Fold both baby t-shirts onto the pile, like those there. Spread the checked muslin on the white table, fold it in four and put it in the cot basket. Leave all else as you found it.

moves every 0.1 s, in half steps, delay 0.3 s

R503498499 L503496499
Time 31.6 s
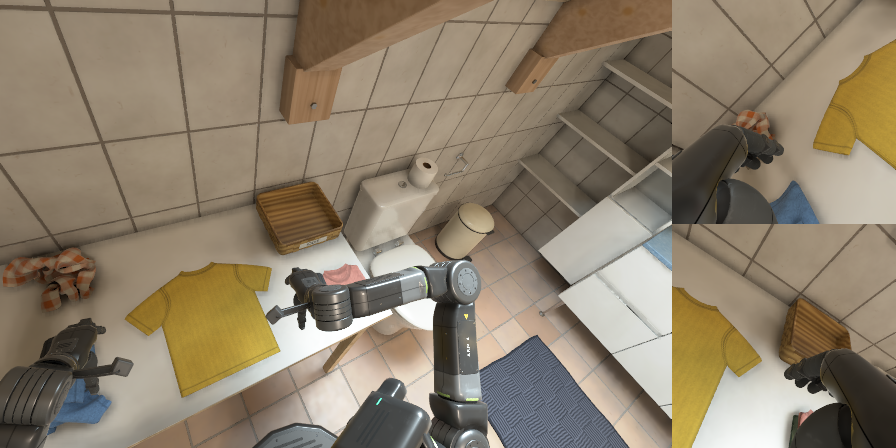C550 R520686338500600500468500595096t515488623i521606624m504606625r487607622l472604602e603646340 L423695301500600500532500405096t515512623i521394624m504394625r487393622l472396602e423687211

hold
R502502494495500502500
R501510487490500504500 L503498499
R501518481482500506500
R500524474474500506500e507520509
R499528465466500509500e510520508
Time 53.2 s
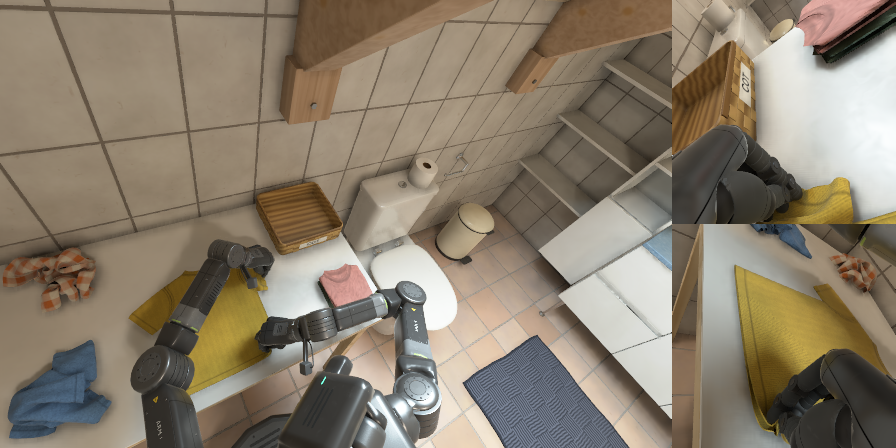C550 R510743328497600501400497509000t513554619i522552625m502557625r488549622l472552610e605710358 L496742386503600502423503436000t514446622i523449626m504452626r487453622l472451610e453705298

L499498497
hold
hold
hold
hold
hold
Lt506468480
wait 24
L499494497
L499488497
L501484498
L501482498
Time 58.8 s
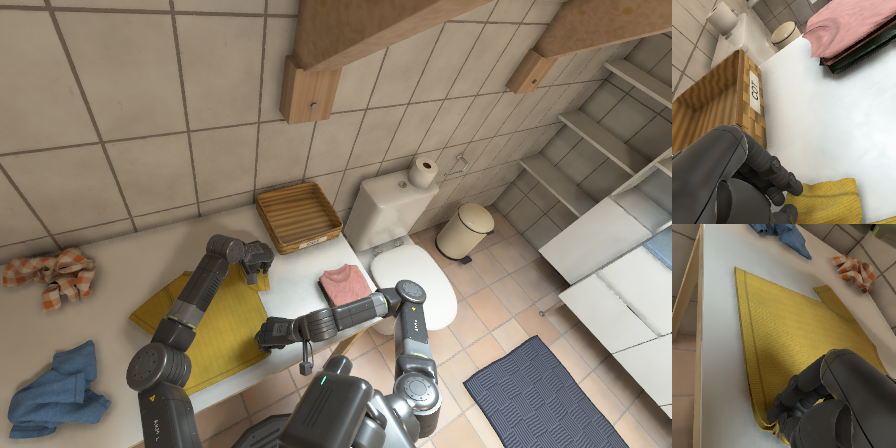C550 R510742327497600501400497509000t513554619i522552625m502557625r488549622l472552610e605710359 L496736386503600502423504436005t512465622i524445627m502444626r487444622l472442610e453702298

L497498497i499495500l500498500
Lt501504501i499494499m500496500r500495500l500496500
L497498497i500498499r500497500
L497498497t501506501i499496498m500494500r500494500l500494500
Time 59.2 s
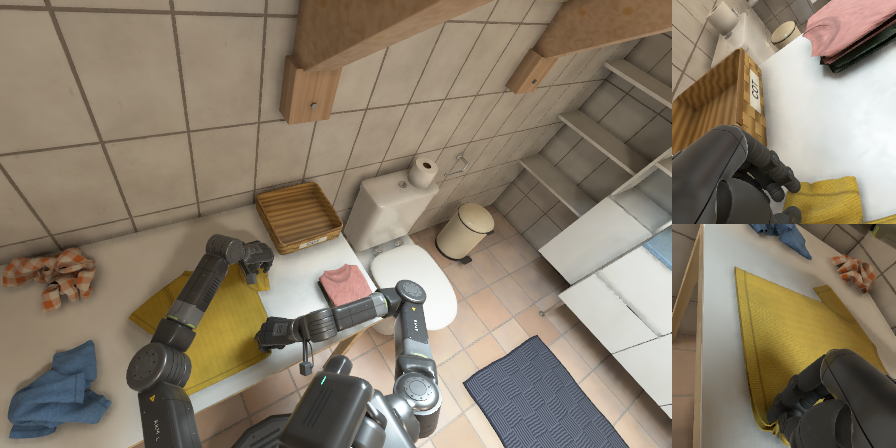C550 R510742327497600501400497509000t513554619i522552625m502557625r488549622l472552610e605710359 L495737386503600502423504436012t514467623i522441627m503440626r487440622l472438609e453702298

L497500497t501502500i499499499m500498499r500498500l500498500
L497500497t501506501i499494500m501494500r500494500l500493500
Lt500502500i500498500m500498500r500498500l500498500
L498500499t500507500i500493500m500493500r500493500l500493500
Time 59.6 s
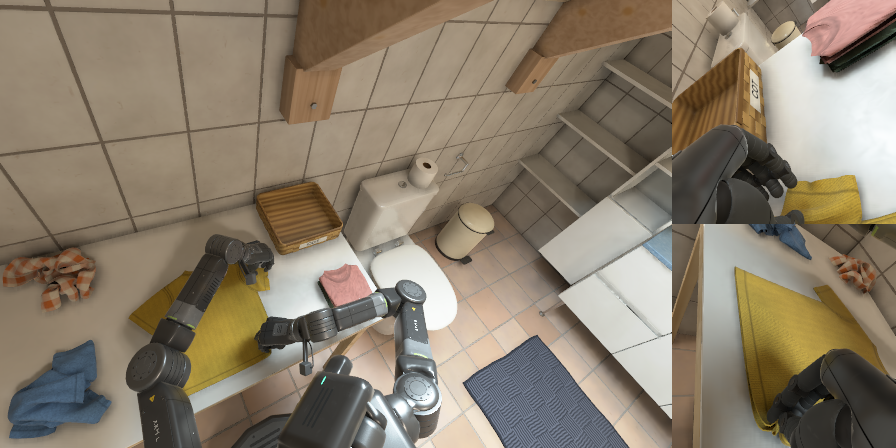C550 R510742327497600501400497509000t513554619i522552625m502557625r488549622l472552610e605710359 L495737386503600502423504436021t514471624i522436626m503435626r487435622l472433610e452702298

L499500497t500506500i500494500m500494500r500494500l500494500
L499502497t500505500r500495500
L499504497
L499508497
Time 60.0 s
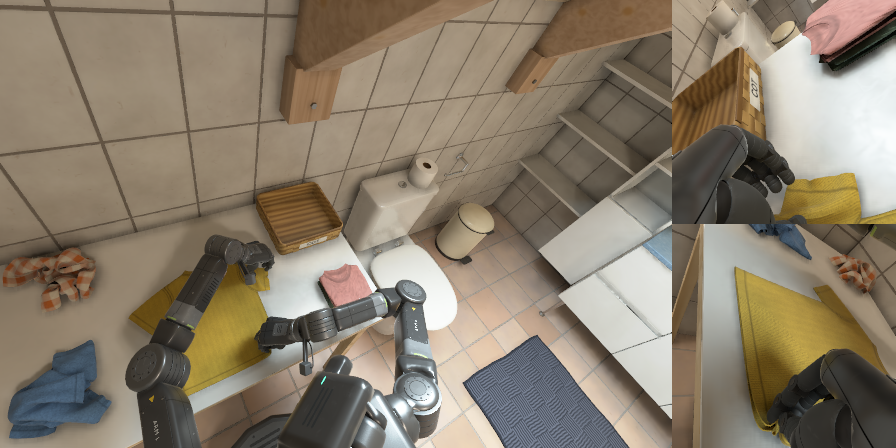C550 R510742327497600501400497509000t513554619i522552625m502557625r488549622l472552610e605710359 L495737386503600502423504436033t515477624i521429625m504429625r487428622l472427610e452703298

L499510497
L499510497
L499512497
L501512498
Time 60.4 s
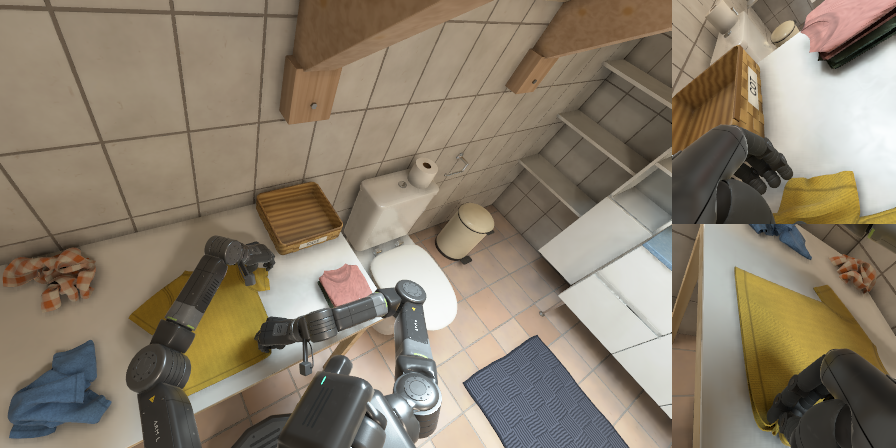C550 R510742327497600501400497509000t513554619i522552625m502557625r488549622l472552610e605710359 L495738386503600502423504436040t515481624i521426625m504426625r487425622l472423610e452703298

L501512498
L502508496
L500506496
hold
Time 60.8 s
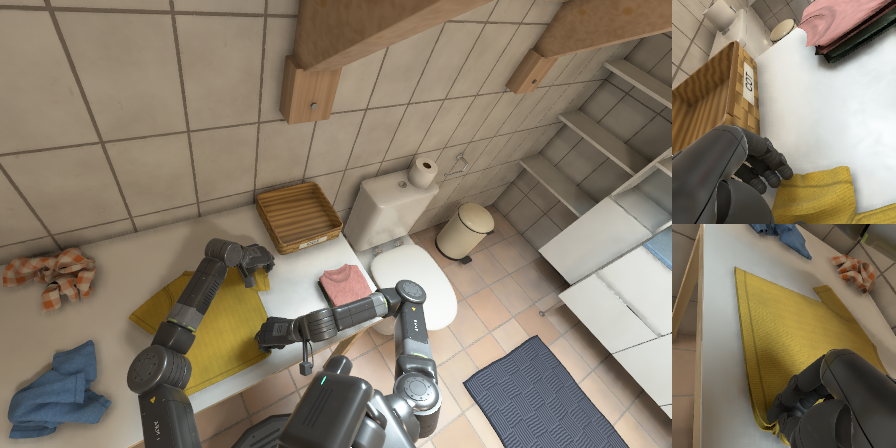C550 R510742327497600501400497509000t513554619i522552625m502557625r488549622l472552610e605710359 L495741386503600502423504436040t515481624i521426625m504426625r487425622l472423610e453705297

L499504497
hold
L499502497
hold
Lt501498500i500502500m500502500r500502500l501502500
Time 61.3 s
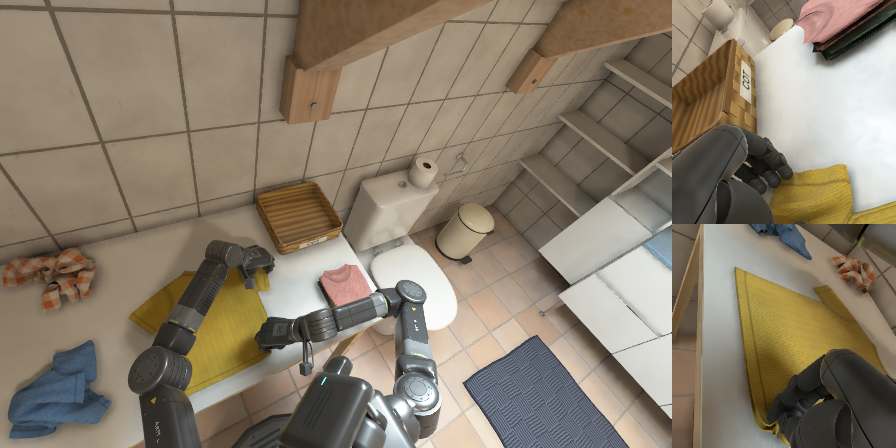C550 R510742327497600501400496509000t513554619i522552625m502557625r488549622l472552610e605710359 L495743386503600502423504436040t514480624i521426625m504425625r487425622l472423610e453706297

L497502497t501495500m500501500r500506500l501506500
L496502494t501491498i500505499m500502499
L496502494t501487498i500506499m500503499r500505500l500505500
L496502494501500498500i500506499r500503500
L496500494m500503500l500502500
L496498494t500496499i500503499m500503500r500503500l500503500
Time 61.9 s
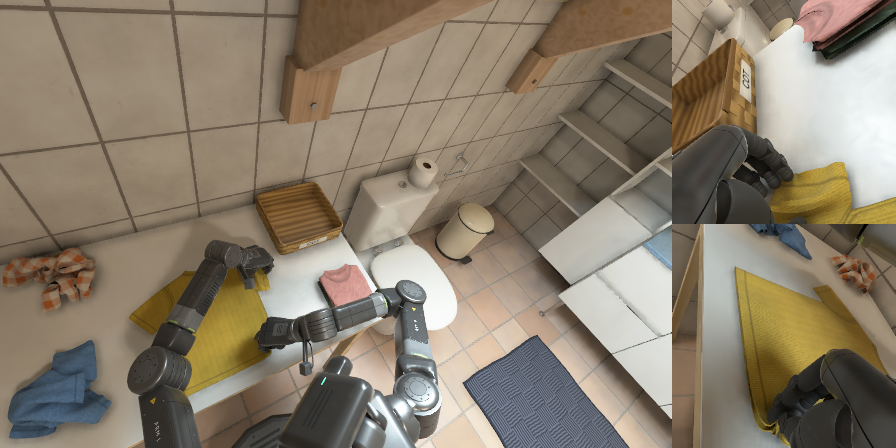C550 R510742327497600501400497509000t513554619i522552625m502557625r488549622l472552610e605710359 L494743385503600502423503436032t515475623i521429625m504427625r487430622l473428610e453706297

L496498494t500496499i500503500m500503500r500503500l500503500
L496498494i500503500m500503500l500503500
L496498494501500498500r500502500
L496498494t500498500i500503500m500502500r500502500l500502500
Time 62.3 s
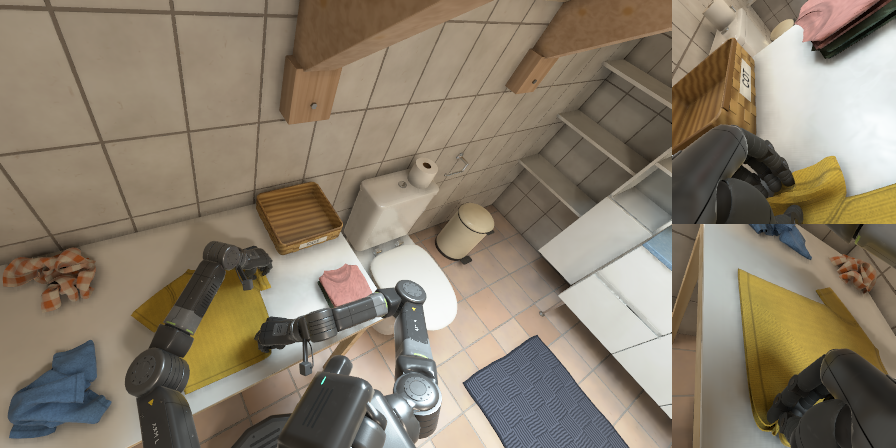C550 R510742327497600501400497509000t513554619i522552625m502557625r488549622l472552610e605710359 L494743385503600503423504436019t516467622i521434624m504431624r487434622l473431610e452706296

L496498494503500499500t500497500m500502500r500502500l500502500
L496498494i500503500m500502500r500502500l500502500
L495498496t500497500m500502500r500502500l500503500
L495498496501500498500i500503500m500503500r500503500
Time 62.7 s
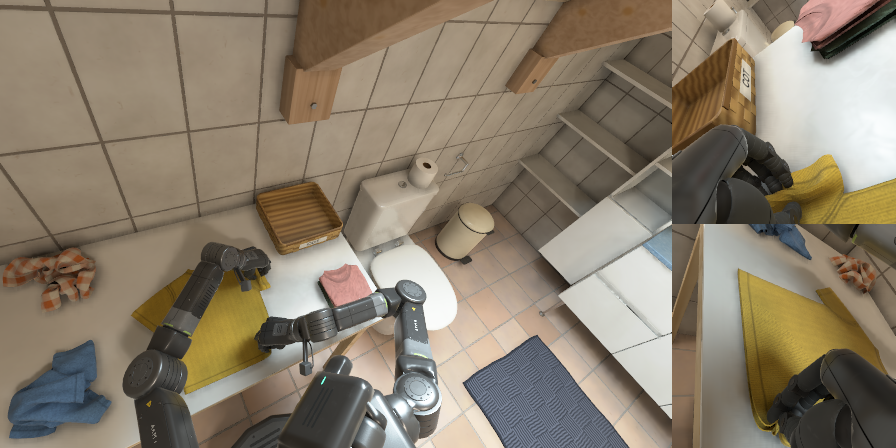C550 R510742327497600501400496509000t513554619i522552625m502557625r488549622l472552610e605710359 L493743384504600503423505436013t516464622i521437624m504434624r487436622l472434610e451707296

L496498494t500498500l500502500
L496498494501500498500t500497500i500503500m500502500r500503500l500502500
L496498494503500499500i500503499m500502499l500503500
L495500496t500497499i500503499m500502500r500502500
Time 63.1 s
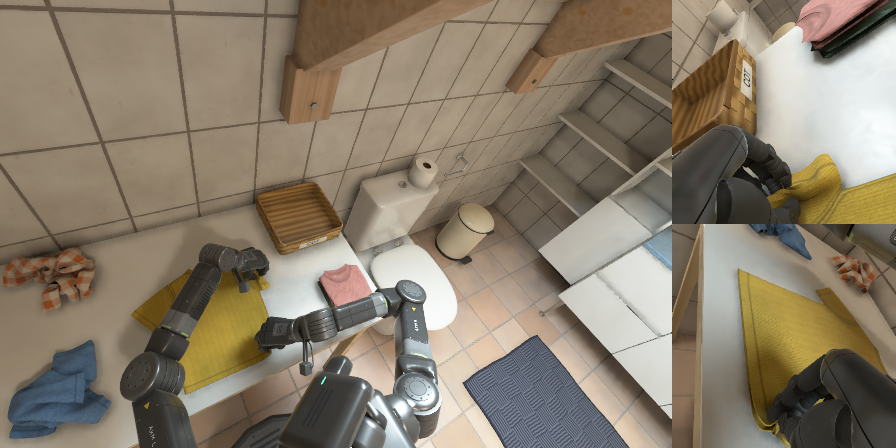C550 R510742327497600501400496509000t513554619i522552625m502557625r488549622l472552610e605710359 L492743383505600504423506436007t516461622i521440624m504437624r487439622l472437610e450708295

L493500495501500498500t500497499i500503499m500503500r500502500l500502500
L496498494501500498500
Ll500501500
Lr500501500l500501500
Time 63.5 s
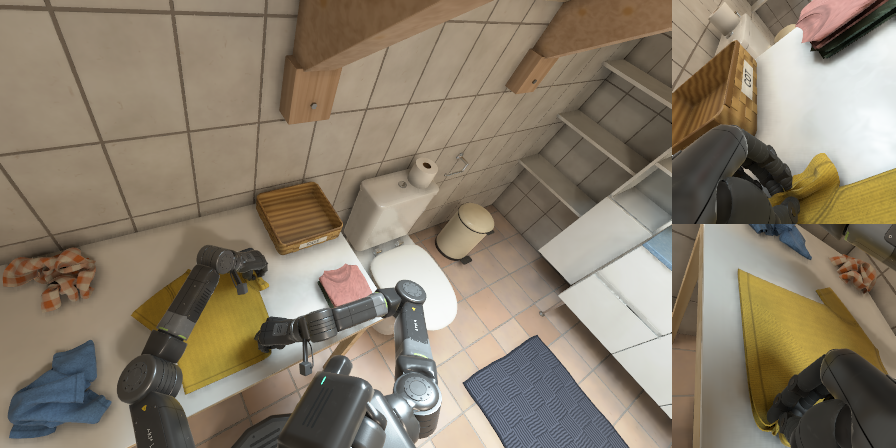C550 R510742327497600501400497509000t513554619i522552625m502557625r488549622l472552610e605710359 L491743383506600505423508436003t516459622i521442624m504439624r487442622l472440610e448708294

L499498497t500497499i500503499
Lr500501500
hold
Lm500501500
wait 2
R500496496501500498500 L497492497501500498500l500501500
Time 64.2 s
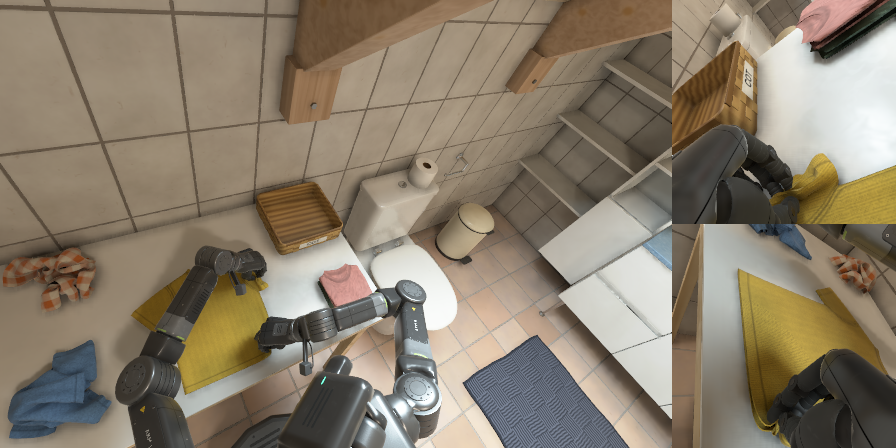C550 R510742327497600501400497509000t513554619i522552625m502557625r488549622l472552610e605710359 L491743382506600505423508436002t516458622i521442624m504441624r487444622l472442610e448709293

R499492493502498496500 L493484495502500496500
R499490493502496494500 L492476494504500495500
R499490493504496495500 L490474494505500493500
R498488490505498493500 L488472493505500493500
R496488490503498493500 L484474491503500493500
R495488491503496493500 L482474490503500493500
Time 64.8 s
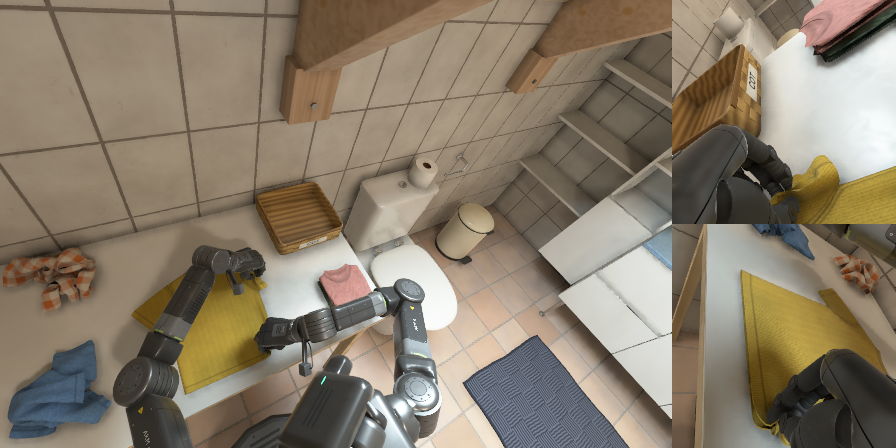C550 R510741327499600502400499508000t513554619i522552625m502557625r488549622l472552610e603709359 L490741382508599506424510436002t516459622i521442624m504441624r487444622l472443610e446709292

R495490491503496493500 L480476490503500493500
R493492491505496489500 L479478489506500492500
R491492490507494488500 L477480488507500488500e478504480
R491492490507494488500 L476484485507500488500
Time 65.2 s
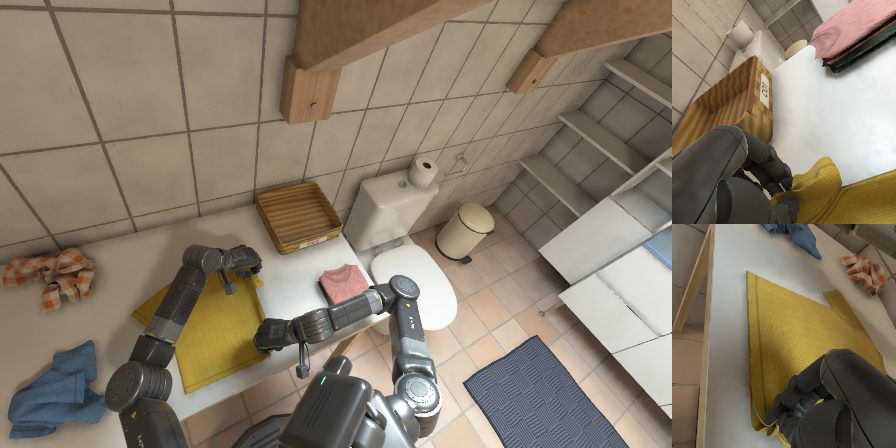C550 R509739325503600504400503506000t513553619i522551624m502557625r488549622l472552610e598707361 L487736381513599509424516437002t516458622i521442624m504441625r487444622l472443610e444709290

R491490490505496487500 L474486485507500488500
R491492490505496487500 L476488485507500488500
R491494490505496487500 L474488485505500487500
R490496492506496490500 L476490485505500489500
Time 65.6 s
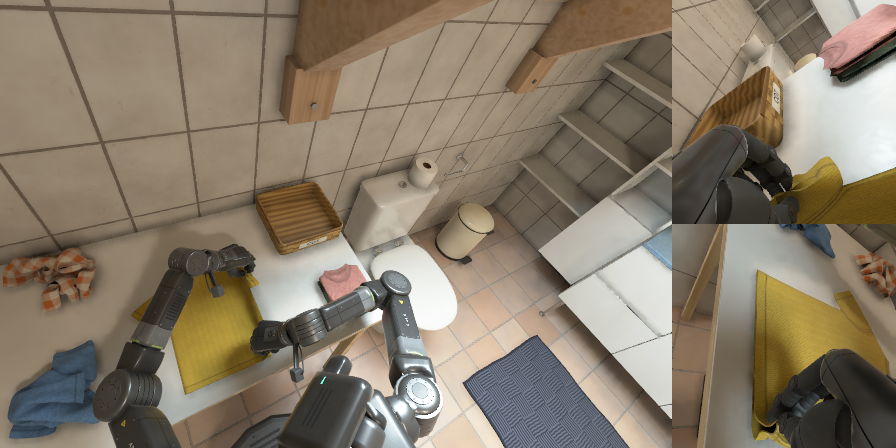C550 R508738324511599509401511502000t513553619i522551625m502557625r488549622l472552610e591705362 L483732379520597514426524438002t516458622i521442624m504441625r487444622l472443610e439710286

R492496492506496492500 L476494485506500492500
R492496492504496491500 L479494487506500492500
R493496495503498493500 L483496489503500493500
R497498497 L490498492
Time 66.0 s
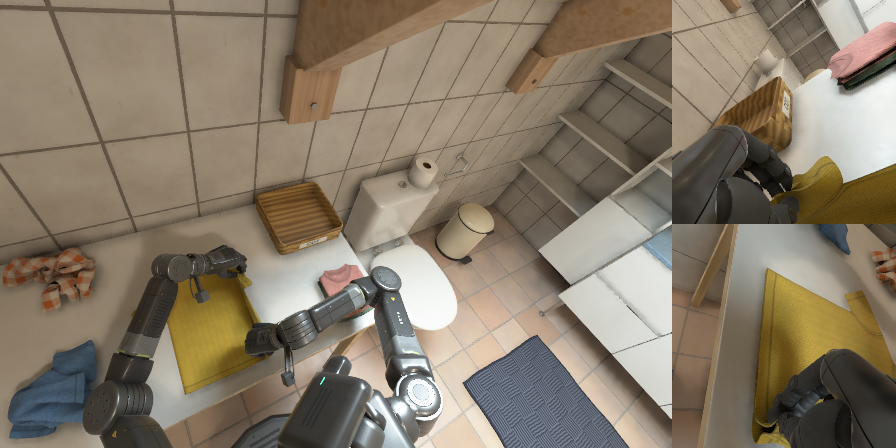C550 R506737322519597513402519500000t513553619i522551624m502557625r488549622l472552610e582702363 L478730376529594518428533439002t516458622i521442624m504441625r487444622l472443610e436713281

hold
hold
hold
R501498498
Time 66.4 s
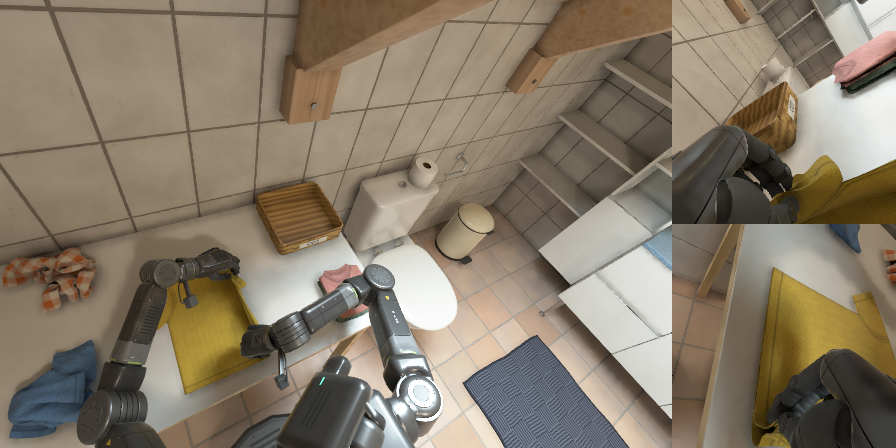C550 R505737322524596515403524499000t513553619i522551625m502557625r488549622l472552610e577701363 L474729374533592520430538440002t516458622i521442624m504441625r487444622l472443610e434715278

hold
hold
L503498499
hold
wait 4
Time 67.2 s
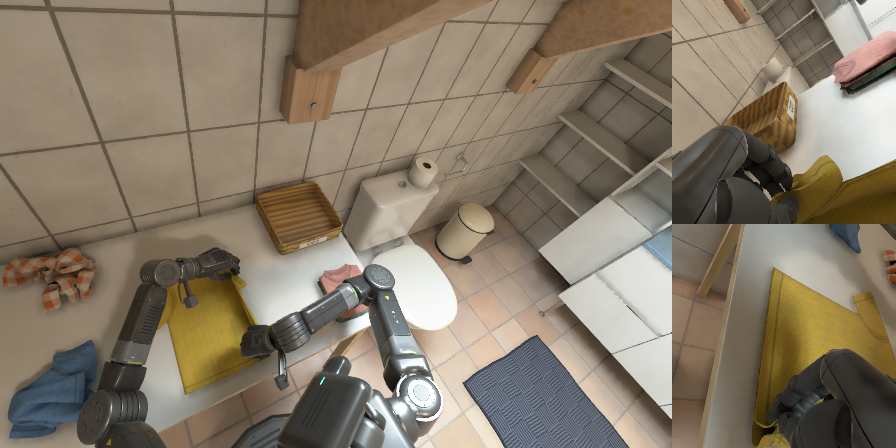C550 R505737322524596515403524499000t513553619i522551624m502557625r488549622l472552610e577701363 L474729374533592520430538440002t516458622i521442624m504441625r487444622l472443610e434715278

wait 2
R499498497501498498500 L497498497503500499500
R495498496502498496500 L492500494503500497500
R492500492502496494500 L484504491502500494500
R490500492503496493500 L483506489502500494500
R490500492503496493500 L483506489504500495500
R490500494503496493500 L483506489504500495500
